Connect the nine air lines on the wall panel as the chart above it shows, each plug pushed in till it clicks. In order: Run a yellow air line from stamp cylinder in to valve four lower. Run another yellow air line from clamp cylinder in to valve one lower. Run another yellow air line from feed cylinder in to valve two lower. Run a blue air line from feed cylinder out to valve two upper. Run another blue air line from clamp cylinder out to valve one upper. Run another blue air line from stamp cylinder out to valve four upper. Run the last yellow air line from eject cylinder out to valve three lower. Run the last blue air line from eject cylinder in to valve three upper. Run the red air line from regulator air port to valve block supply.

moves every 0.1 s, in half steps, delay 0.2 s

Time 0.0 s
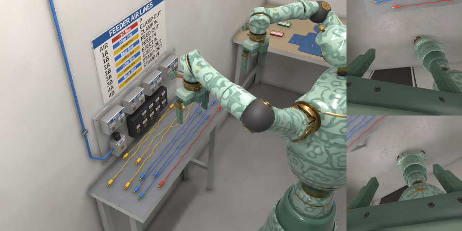C541 R579723583499600500577501564110e648675609 L510720498501600500577500564110e553670440

hold
R511494509503502503500
R531488524510504506500
R554480542517504511500 L503498499
R573470558524506516500
R584466565527508518500
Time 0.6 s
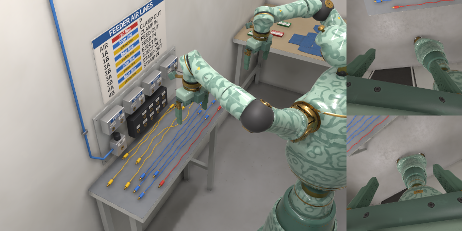C541 R584722587496600505578500562110e651674610 L510721498501600500577500564110e553670440

R587464568529510518500 L502498501
R587464568529510518500
R587464568529510518500
R587462568529510518500
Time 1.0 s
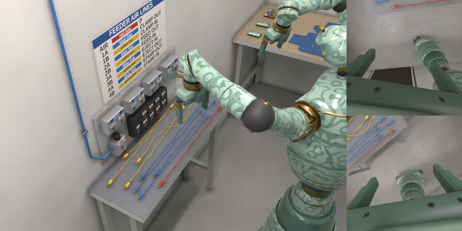C541 R601714601483595525582500557110e673668617 L510720498501600500577500564110e553670440

R587462568530508517500
R574466556524508514500
R556476542520506510500
R532484526513504505500
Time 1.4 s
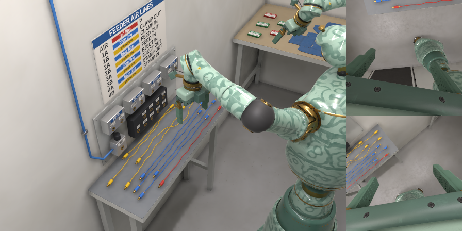C541 R619707615472584546585500552110e697668619 L510720498501600500577500564110e553670440

hold
R501498503500502500500
R500500500
hold
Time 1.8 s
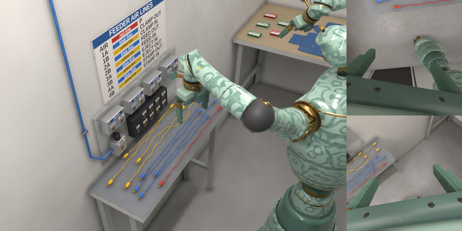C541 R625704620470580552586500550110e708669619 L510720498501600500577500564110e553670440

hold
L501500503502500501500
L500502506506500502500
L498502510509500504500
L496502516512498507500e502508490
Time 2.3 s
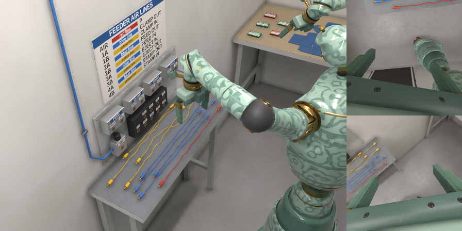C541 R625704620470580552587500550110e708669619 L510721498500600501577499564110e553670440

L495504522514498508500e502508490
L495502528518500509500e500514485
L493500534524502510500e499520482
L491496537527502513500e498524478
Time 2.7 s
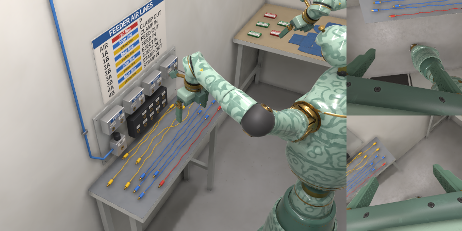C541 R625704620470580552587500550110e708669619 L509721502495599510576497565110e553672438

L491492544530502517500e496530477
L490488552534504518500e496532477
L489480558538506522500e496536477
L486470561541510526500e495540476
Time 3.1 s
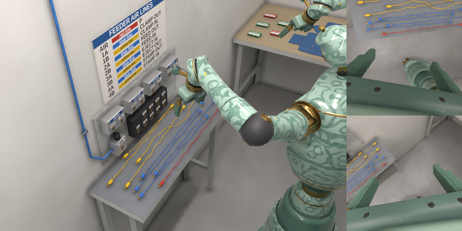C541 R625704620470580552587500550110e708669619 L507721511485594530578492562110e552677433

L485458563544514531500e492544477
L482444564546516540500e490546481
L481430563547520549500e488552482
L480418559545524559500e483556489
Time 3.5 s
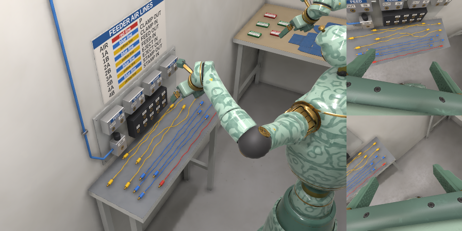C541 R625704620470580552587500550110e708669619 L504713525471576558585492553110e551685429

L481408551541524569500e483552493
L485404541536524575500e482552497
L492400536531522582500e480548502
L503398529528520589500e479544509
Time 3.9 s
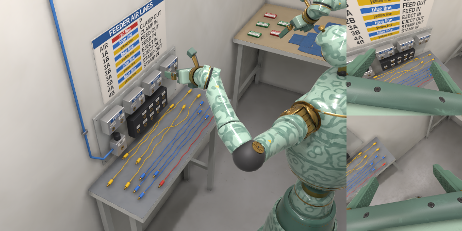C541 R625704620470580552587500550110e708669619 L500696537458537583591518538110e548696427

L518398525524518594500e478542512
L536400523523514598500e475538518
L558404522523514602500e474534522
L580414520523514607500
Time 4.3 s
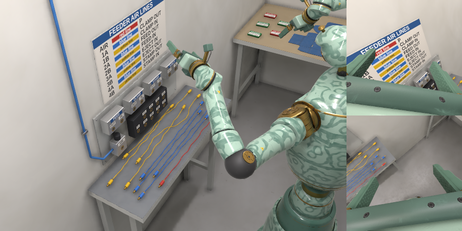C541 R625704620470580552587500550110e708669619 L502674544462492592568566533110e543706428

L598424519522512610500
L616440517523512613500
L632458515525512614500
Re500500500 L642480513525514614500e471510544
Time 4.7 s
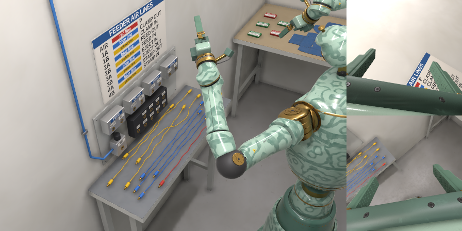C541 R625704620470580552587500550110e708669619 L521657548492458590506590542110e537712434

L647502510526514616500e472502547
L648526509526514616500e472494547
Re500500500 L639552509527516615500e477488547
L625572506525518614500e478484549
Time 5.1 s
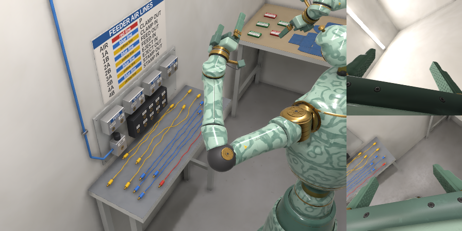C541 R625704620470580552587500550110e708669619 L551654551541456580444557560110e531714442

Re498502499 L608588505525520614500e481478546
L586600505522520610500e486472546
L565606505520522610500e488466545
L541610506517522606500e492462540
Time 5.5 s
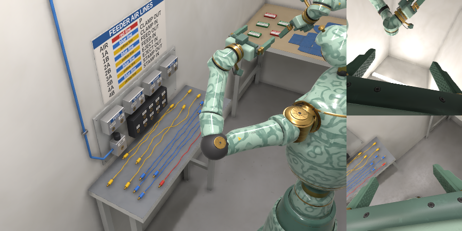C541 R625704620470580552587500550110e708669619 L577671553574493567433488573110e527711452

L517606507512522602500e495460534
L495598507509522599500e498456536
L475586507507520594500e502456533
L461574506504518590500e503458529
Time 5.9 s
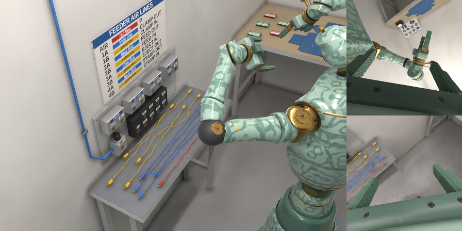C541 R625704620470580552587500550110e708669619 L584694554570544556475441577110e525704460

L450558506500516584500e506456526
L441542506498512579500e510454523
L438530505496510574500
L438516503495508569500
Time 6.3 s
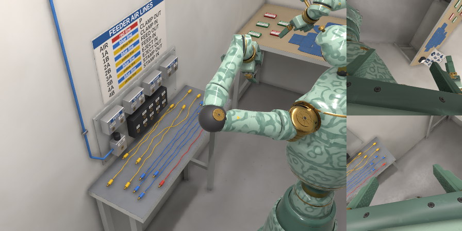C541 R625704620470580552587500550110e708669619 L575709556537578550526440575110e525695467

L439504501496506563500
L442494498494504556500
L447488498494502552500
L451484497494500545500
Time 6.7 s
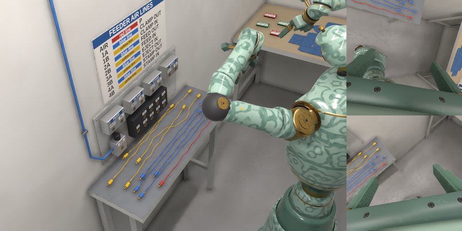C541 R625704620470580552587500550110e708669619 L561711556498589546556463574110e528686470

L458482496495498539500e513474510
L466480495495498534500e510480508
L472480495495498528500e510480506
L477484497497498523500e509484504
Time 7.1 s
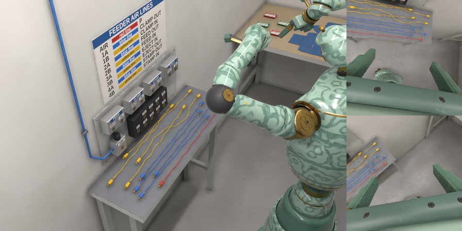C541 R625704620470580552587500550110e708669619 L551708555470586542564486575110e531680472

L484486498499498519500e507488503
L488490497499498513500
L494494498500498506500
hold
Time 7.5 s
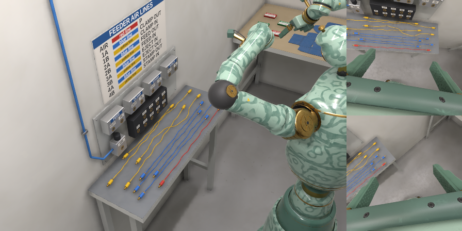C541 R625704620470580552587500550110e708669619 L547705555456580539565498576110e533676473

L501498498499500502500
L500498500
hold
L500500500
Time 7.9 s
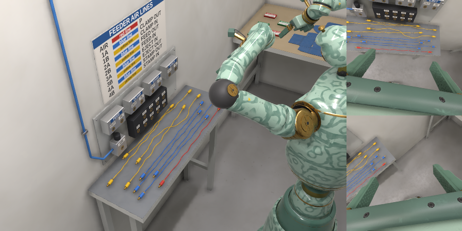C541 R625704620470580552587500550110e708669619 L546704554454580539564500577110e533675473

R500506500 L500506500
R500516500e497520507 L500518500e497518503
R499530502e494536508 L500532500e494534504
R498542504e494544508 L499542502499500497500e494544504
R499550502e495546511 L499550502e491546505
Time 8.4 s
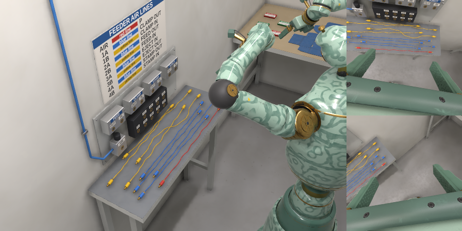C541 R625706620470580552587500550110e707671620 L546706554454580539564500577110e533677473

R500550500e495546513 L500550500500500500500e491546505
R501544498e494544510 L500544500e491544505
R500540500e494542508 L500540500e493542506
R500540500e494542508 L500540500e493542506
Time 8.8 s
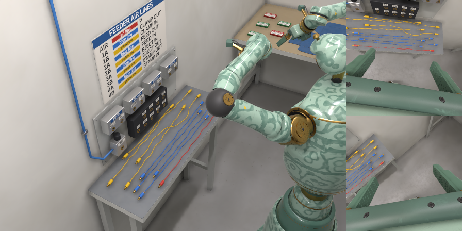C541 R624716620470580552587500550110e706681622 L546717555454580538564500577110e531687474

R500540500e494542508 L500540500e493542506
R500540500e494542508 L500542500e493542508
R500542500e494542510 L501540498e491542507
R501538498e494540508 L501536498e493540506
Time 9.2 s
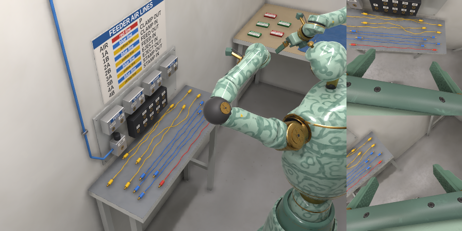C541 R624725621470580552587500550110e705690624 L546726555454580538564500576110e529696475

R501538498e494542508 L500538500e493540506
R501538498e494544510 L501540498e493542508
R502540501e494542510 L501540498e491544507
R503538499e494540510 L501540498e491542507
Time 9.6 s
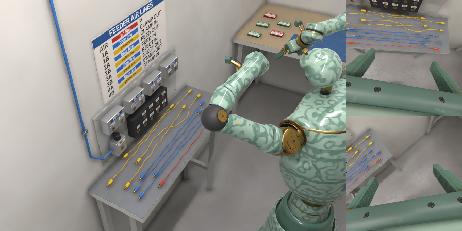C541 R624734620470580552587500550110e704699626 L546734555454580539564500576110e528705477

R502534496e494538508 L503534499e493538508
R502526496e495536507 L503524497e495534507
R503512497e497524503 L503512497e498522504
Le500508500
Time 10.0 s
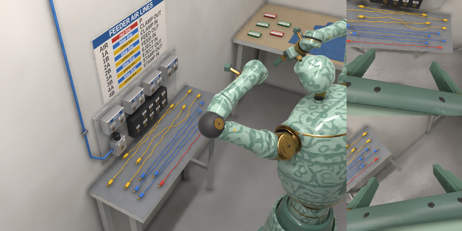C541 R624742620470580552587500550110e703708628 L546743555454580539564500577110e526714478

hold
hold
hold
L500502500
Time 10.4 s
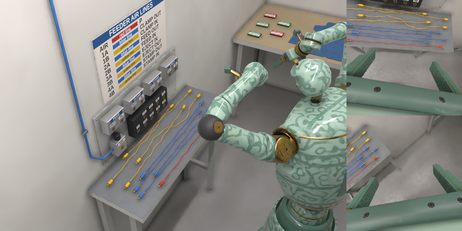C541 R625744620470580552587500550110e702711629 L546744554454580539564500577110e526716479

B501502502
B505506509
B510513519
B515519530
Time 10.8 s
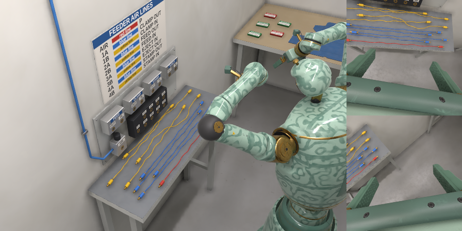C541 R625744620470580552587500550110e702711629 L546744554454580538564500577110e526716478

B519525538
B521530544
B523533547
B524534549
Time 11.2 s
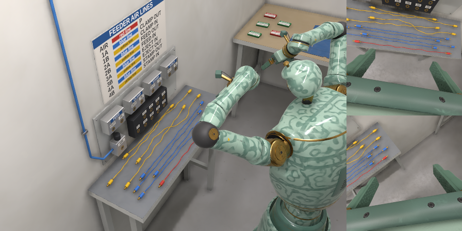C541 R606744617466580549582500557110e683711632 L533744545451580534558500582110e519716468

B524533549
B523531547
B521528542
B517524535
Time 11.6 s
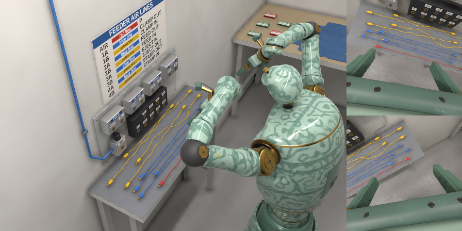C541 R574744607459580544573500568110e648711633 L512744525447580527545500589110e509716447

B513518526
B508511516
hold
R506500502 L506498502499500502500
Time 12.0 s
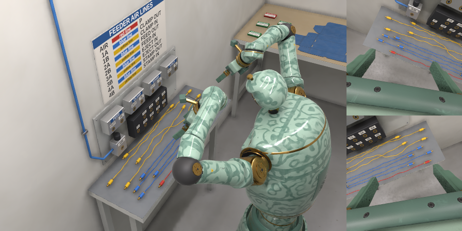C541 R551744596455580539566500575110e622711630 L498745509444580521536500593110e504716431

hold
hold
hold
hold
